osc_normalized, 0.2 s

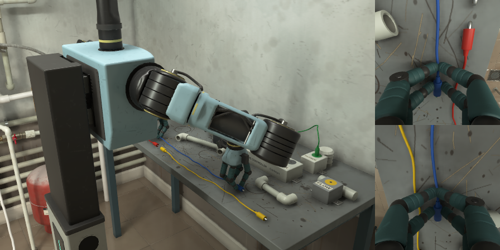R 388 -136 872, 0 0 -100, 100 2 0, 0, tips 19 -6 128, 19 4 127, -19 12 130, -19 -11 130. L 382 369 871, 0 0 -100, -100 -1 0, 0, tips 19 7 128, 19 -6 128, -19 -11 130, -19 12 131. Base. Camera -327 -917 1511, 52 77 -38, 82 -57 -2

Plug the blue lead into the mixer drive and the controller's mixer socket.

[-0.001, 0.019, 0.097, 0.000, 0.000, 0.000, 1.00, 0.000, 0.000, 0.000, 0.000, 0.000, 0.000, 0.000, 0.000, 0.000, 0.000, 0.000, 0.000, -0.002, -0.019, 0.096, 0.000, 0.000, 0.000, 1.00, 0.000, 0.000, 0.000, 0.000, 0.000, 0.000, 0.000, 0.000, 0.000, 0.000, 0.000, 0.000, 0.000, 0.000, 0.000]
